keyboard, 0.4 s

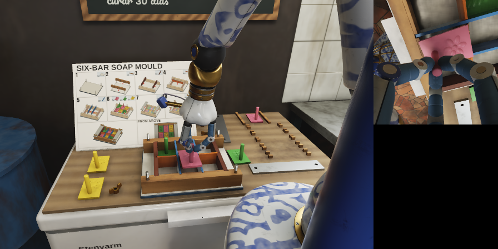R 16 352 550, -12 99 7, 61 2 79, 6, tips 0 -10 145, 10 6 145, -9 5 145. Base. Camera 1336, 0 46 89, 100 -1 0

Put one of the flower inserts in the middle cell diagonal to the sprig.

> a1 f3 e2 l1 index -1 -1 -1 middle 2 0 0
